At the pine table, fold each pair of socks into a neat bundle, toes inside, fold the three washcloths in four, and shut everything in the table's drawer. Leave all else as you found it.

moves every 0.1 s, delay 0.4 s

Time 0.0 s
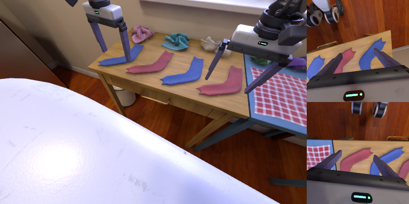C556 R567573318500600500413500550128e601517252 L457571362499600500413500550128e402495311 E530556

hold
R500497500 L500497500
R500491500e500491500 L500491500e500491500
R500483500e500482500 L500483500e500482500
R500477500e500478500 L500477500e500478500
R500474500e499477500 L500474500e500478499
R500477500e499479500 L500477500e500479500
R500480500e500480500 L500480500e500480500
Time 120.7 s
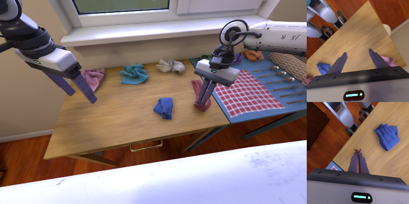C555 R552598315493596473432515571007e615522288 L434577309500600500406500534088e377528264 E492555

R506502508490500508500e492505508
R505503509491500508500
R504505510491500507500
R505507510491499507500
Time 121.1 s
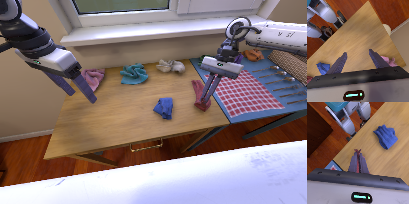C555 R555597318480588458430517569007e615526289 L434577309500600500406500534088e377528264 E492555

R505507509491500507500
R504508508493500506500
R504509508494500505500
R504509507495500504500
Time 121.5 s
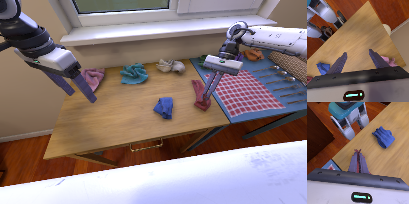C555 R558598322469578445428518566007e610529293 L434577309500600500406500534088e377528264 E492555

R503510506495500504500
R503510506496499503500
R503510505498499502500
R502510504498500501500
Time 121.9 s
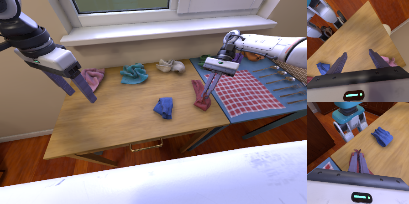C555 R560601326462567436426519564007e603535299 L434577309500600500406500534088e377528264 E492555

R502509503
hold
R500502500500500500500
R500501500
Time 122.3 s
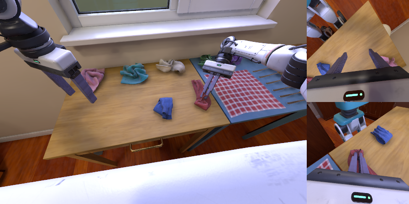C555 R561605329459561432424518563007e596541303 L434577309500600500406500534088e377528264 E492555

hold
hold
R500501500500500500513
hold
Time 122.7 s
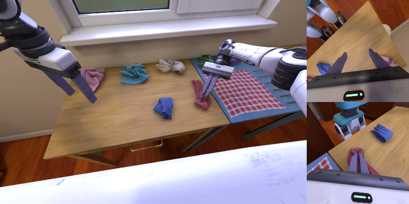C555 R562608330458560432424519563007e592544304 L434577309500600500406500534088e377528264 E492555

hold
hold
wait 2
R500500500500500500520
hold
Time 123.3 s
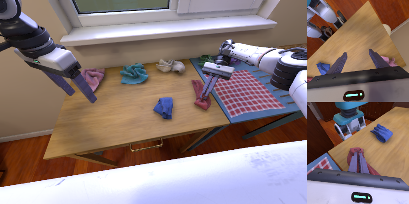C555 R562608330458560432425519563015e592544304 L434577309500600500406500534088e377528264 E492555

hold
hold
hold
hold
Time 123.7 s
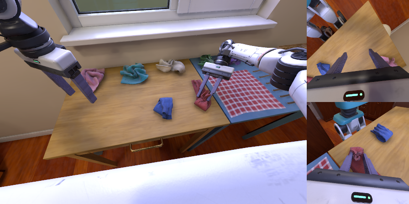C555 R562608330458560432424519563040e592544304 L434577309500600500406500534088e377528264 E492555

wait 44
R500500500500500500520
hold
hold
hold
hold
hold
hold
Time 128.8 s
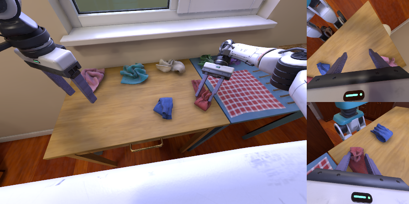C555 R562608330458560432424519563060e592544304 L434577309500600500406500534088e377528264 E492555

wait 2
R501497501503499497500
R501493501506499495500
R501491501507500494500
R501491501508501493500
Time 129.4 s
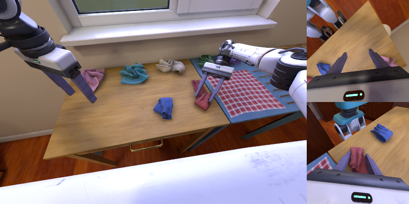C555 R562608330458560432424519563060e592544304 L434577309500600500406500534088e377528264 E492555

R501490502510501492500
R501489502511500492500
R501490502511499492500
R501492502511499492500
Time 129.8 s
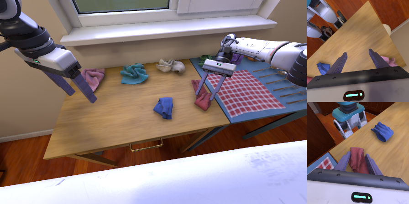C555 R562605330464569437426519564060e598539302 L434577309500600500406500534088e377528264 E492555

R500493502512497493500e511482490
R500493501513495495500
R500493500514494495500
R500493499514494495500
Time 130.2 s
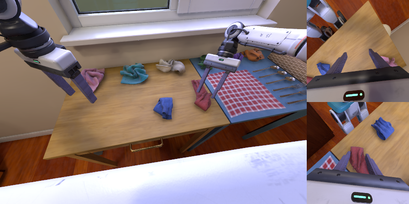C555 R562601331473582450428518567060e606530297 L434577309500600500406500534088e377528264 E492555

R499493498513494495500
R498494498512494495500
R498495497512494496500
R498496497511495496500
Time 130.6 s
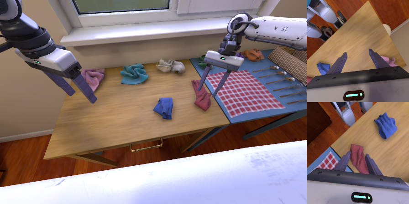C555 R562598331485593467424511564060e611524292 L434577309500600500406500534088e377528264 E492555

R498497497510495496500
R498498497510495496500
R499498497509496497500
R499499497506497498500
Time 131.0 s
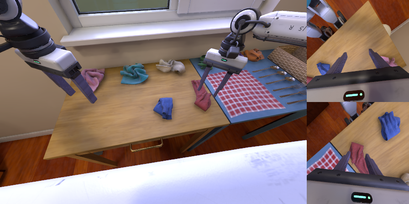C555 R562596330494599484419504558060e616521286 L434577309500600500406500534088e377528264 E492555

R499500498503499499500
hold
R500500500500500500500
hold
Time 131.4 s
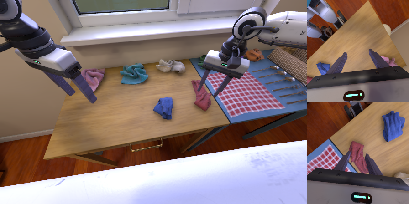C555 R561595329500600498415501553060e619520283 L434577309500600500406500534088e377528264 E492555

R501500500500500500492
R503502500500501500500
R505504500500502500480
R506506500500502500500
R507506501500503500482
R507507501500504500500
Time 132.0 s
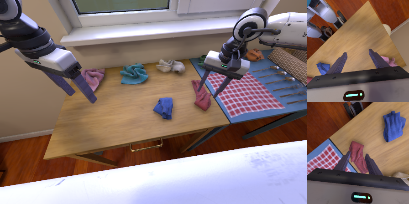C555 R561595328500600500415500553060e619520282 L434577309500600500406500534088e377528264 E492555

R506508500500504500486
R505510500500504500500
R503510500500503500500
R502511500500502500500
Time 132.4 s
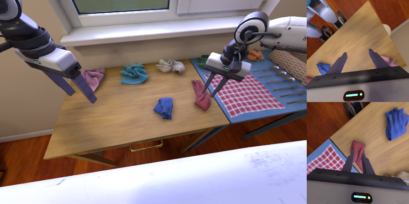C555 R563597329500600500417500556026e621521281 L434577309500600500406500534088e377528264 E492555

R500512500
R500512500e498499502
R500511500500499500500
R498508502500494500500
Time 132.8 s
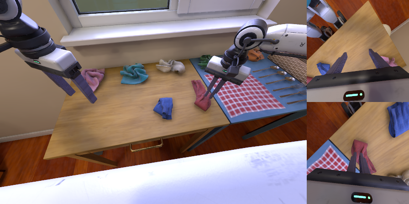C555 R565601329500600500420500561012e622523280 L434577309500600500406500534088e377528264 E492555

R497506502500490500500
R495505503500488500500
R494504504500488500500
R494503505500489500500
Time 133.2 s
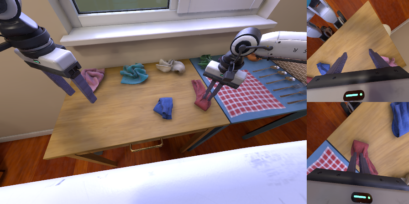C555 R566606329500600500421500561012e621523281 L434577309500600500406500534088e377528264 E492555

R494502504500491500500
R496501502500495500500
R499500501
hold
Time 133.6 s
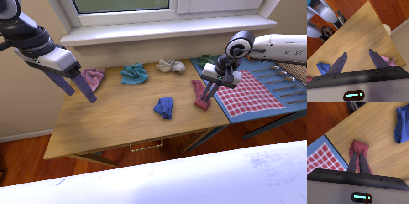C555 R564608330501600500411501546012e619523283 L434577309500600500406500534088e377528264 E492555

hold
hold
hold
hold
R500501500
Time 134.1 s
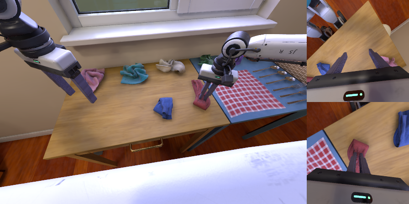C555 R562609331501600500408501539012e618524285 L434577309500600500406500534088e377528264 E492555

R500502500
R500504500
R500505500500500501500
R500505500
R500504500
R500505500
R500506500
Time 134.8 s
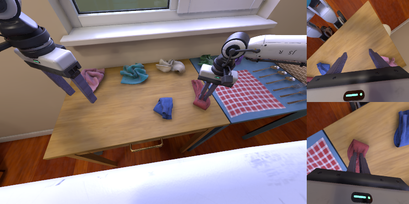C555 R562609331501600500408501539012e618524285 L434577309500600500406500534088e377528264 E492555

R500506500
R500500500
hold
hold
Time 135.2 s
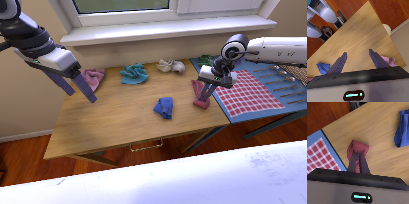C555 R562611331500600500408500539012e618525285 L434577309500600500406500534088e377528264 E492555

hold
hold
hold
R500492500
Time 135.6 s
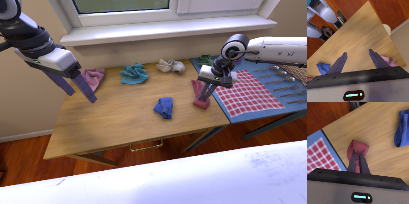C555 R562610331500600500408500539012e618524285 L434577309500600500406500534088e377528264 E492555

R499483499
R499477499
R500476500500499500509
R500483501499496500500
R499491503497493500523
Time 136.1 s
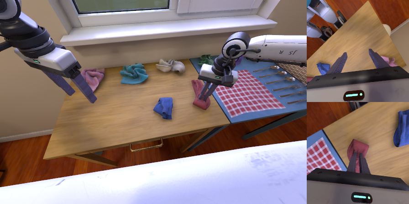C555 R562608331500600500408500539012e618524284 L434577309500600500406500534088e377528264 E492555

R500495507495490500500
R501497511494488500536
R502497517494487501500
R502497522495486501513
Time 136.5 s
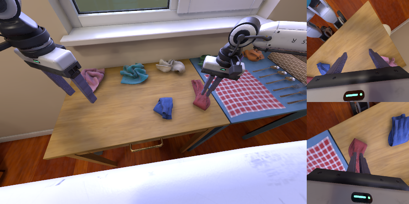C555 R562600331500600499406500535012e619522283 L434577309500600500406500534088e377528264 E492555

R502498526495487501500
R503499528495488500511e476498520
R503499530496488500500
R503499530497489500507
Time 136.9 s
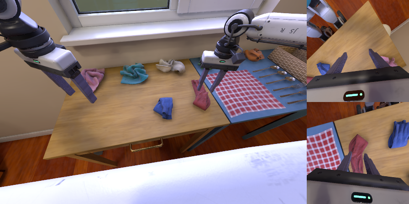C555 R562598338500600490401501517059e614521288 L434577309500600500406500534088e377528264 E492555

R504500528497491500500
R504500524497493500500
R501500514499496500500
hold
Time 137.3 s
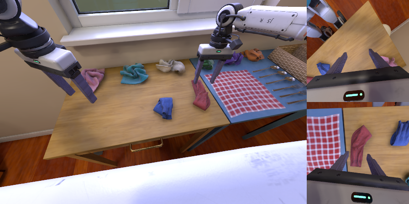C555 R563597350501598482400501498080e604521297 L434577309500600500406500534088e377528264 E492555

hold
hold
R501506502499501500500
R501512502498502500500
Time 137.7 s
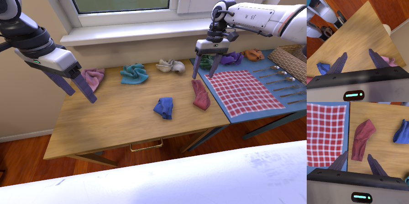C555 R564597358502598479401500489080e593523304 L434577309500600500406500534088e377528264 E492555

R500516502497503500500
R499518502496503500500
R499520501497502500500
R500520500498502500500
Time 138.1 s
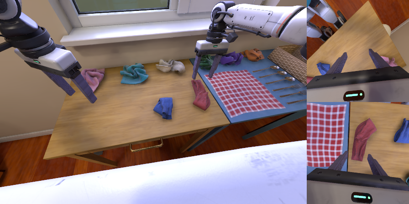C555 R565599358502598478400500490080e593524304 L434577309500600500406500534088e377528264 E492555

R501517500
R500514500
R500507500
R500502500
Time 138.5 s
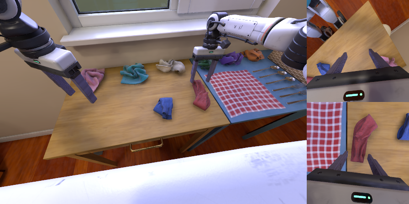C555 R564607359501596473400500494080e588529307 L434577309500600500406500534088e377528264 E492555

hold
hold
hold
R500501500
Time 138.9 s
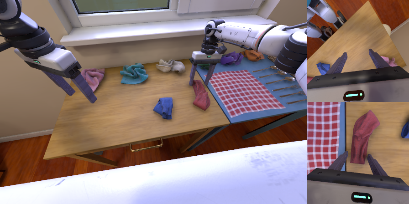C555 R564612359501596473400500495080e587532307 L434577309500600500406500534088e377528264 E492555

R500502500
R500502500
R500502500500500500489
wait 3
R500501500
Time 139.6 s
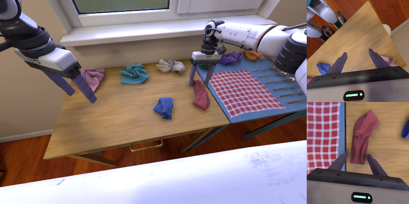C555 R564612359501596473400500495080e587532307 L434577309500600500406500534088e377528264 E492555

hold
R499501500500500500488
hold
hold
hold
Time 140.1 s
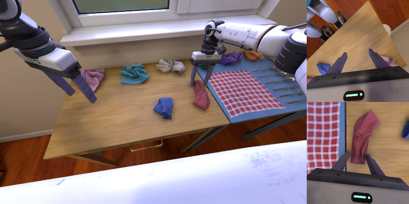C555 R565612359501596473400500495069e587532307 L434577309500600500406500534088e377528264 E492555

R500501500500499500490
hold
R500501500500500500497
hold
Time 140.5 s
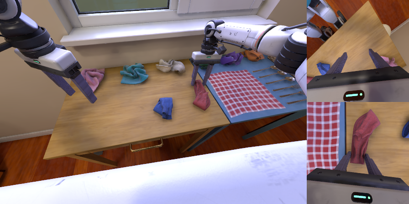C555 R564612359501596473400500495057e587532307 L434577309500600500406500534088e377528264 E492555

R500501500500500500490
hold
hold
hold
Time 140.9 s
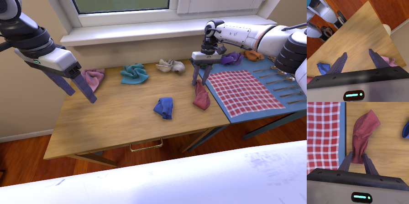C555 R565612359502596473400500495044e587532307 L434577309500600500406500534088e377528264 E492555

R500501500500500500490
hold
R500501500500500500497
hold
hold
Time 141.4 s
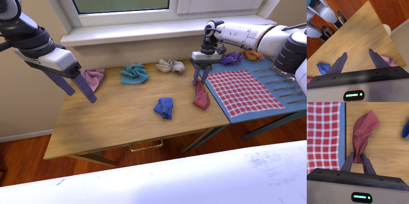C555 R564612359502596473400500494026e587532307 L434577309500600500406500534088e377528264 E492555

hold
R500501500500500500490
hold
R500501500500500500497
hold
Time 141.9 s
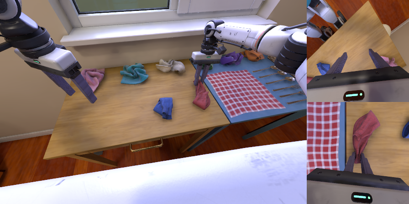C555 R564612359502596473400500494022e587532307 L434577309500600500406500534088e377528264 E492555

R501501500500500500495
R501502500500500500495
hold
R500501500
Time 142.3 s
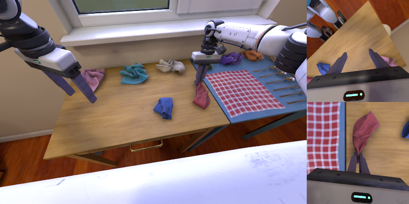C555 R564612359502596473400500494010e587532307 L434577309500600500406500534088e377528264 E492555

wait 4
R500498500503500499500
R501495499506500499500
R501491498507500499500
R500490497508500498500
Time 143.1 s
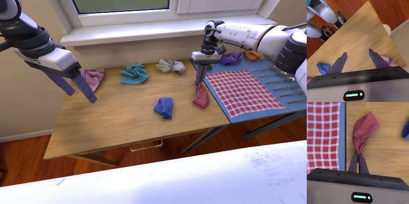C555 R564612359502596473400500494007e587532307 L434577309500600500406500534088e377528264 E492555

R499490497509500498500
R500490496510501498500
R501489495511501498500
R501489494512500498500
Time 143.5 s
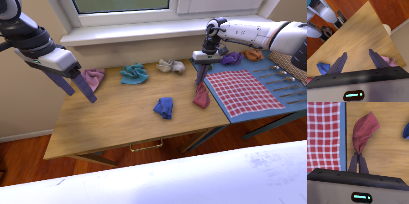C555 R564610358504598482400503494007e593529305 L434577309500600500406500534088e377528264 E492555

R501489493512500498500
R501490492512500498500
R501491491512500497500
R501492490513500497500
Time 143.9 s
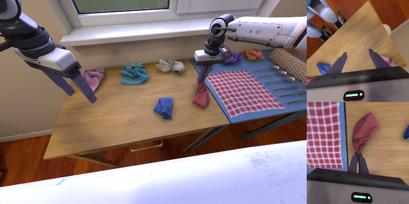C555 R565605356507600498400507496007e602524299 L434577309500600500406500534088e377528264 E492555

R501494489513500497500
R501495487513500497500
R502496486514500497500
R502497486514500497500
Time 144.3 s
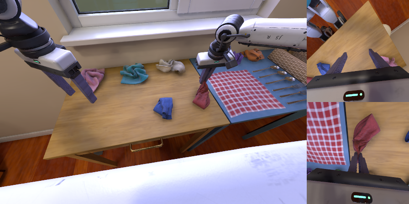C555 R565601353511598518401512498007e611521291 L434577309500600500406500534088e377528264 E492555

R501497486513500497500
R500498486513500497500e505503493
R497501486513500497500e503502497
R495503486512500497500
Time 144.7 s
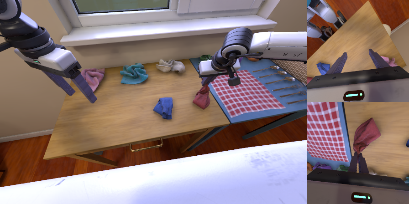C555 R566599347515591539401516501007e618522284 L434577309500600500406500534088e377528264 E492555

R493507487511500497500
R493508489511500497500
R494509490510500498500
R495510491509500498500
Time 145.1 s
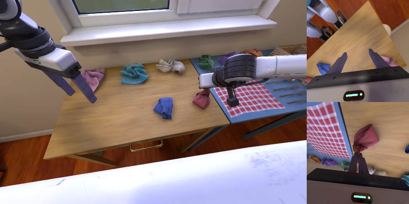C555 R565598341519580556402520504007e621523281 L434577309500600500406500534088e377528264 E492555

R496511493507500498500
R497511495504500499500
R497510495503500500500
R498508496502500500500
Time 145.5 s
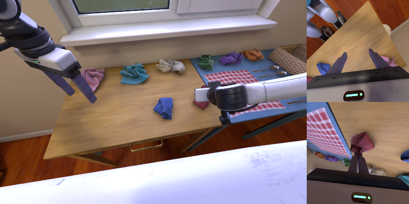C555 R562602336521570569403522508007e618527285 L434577309500600500406500534088e377528264 E492555

R499505497501500499500
hold
hold
hold
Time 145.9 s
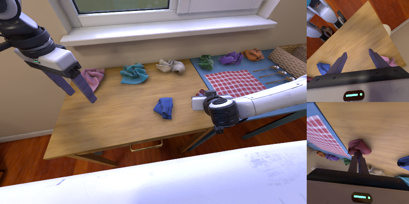C555 R560606333522564573403523509007e614532290 L434577309500600500406500534088e377528264 E492555

R500502500499500500522
hold
hold
hold
hold
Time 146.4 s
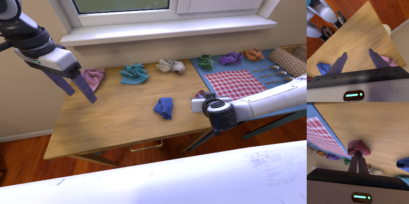C555 R560606333523563574403523510007e613533291 L434577309500600500406500534088e377528264 E492555

hold
hold
hold
hold
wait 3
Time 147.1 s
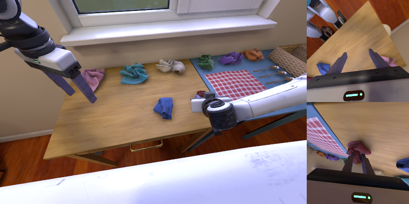C555 R560607333523564574403523509029e613533291 L434577309500600500406500534088e377528264 E492555

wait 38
R500501500500500500528
hold
hold
hold
hold
hold
R500500500500500500528
hold
hold
hold
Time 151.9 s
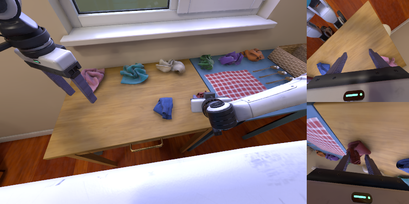C555 R560607333523564574403524509057e613533291 L434577309500600500406500534088e377528264 E492555

hold
hold
hold
hold
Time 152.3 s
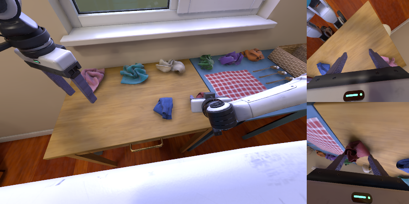C555 R560607333523564574403524509085e613533291 L434577309500600500406500534088e377528264 E492555

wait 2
R501495500497500501500
R501490500493500502500
R500487499490500502500
R500486498489500502500
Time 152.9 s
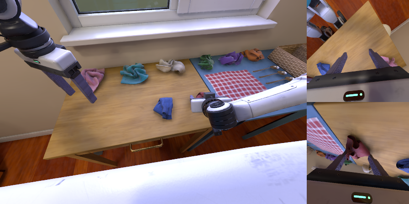C555 R560607333523564574403524509085e613533291 L434577309500600500406500534088e377528264 E492555

R500487499488500502500
R500488499488501503500
R501490499488503504500
R501492499488505505500
